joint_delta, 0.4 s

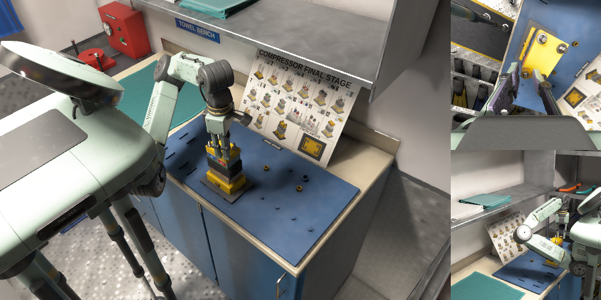R joints -33 114 43 122 -139 -111 137, 421 -164 212, 0 0 -100, 92 40 0, 26. Torso joints 617. Base. Camera -50 -705 912, 47 54 -70, 69 -72 -9

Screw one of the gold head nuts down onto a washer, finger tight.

R442547510501480546066500 B500500500
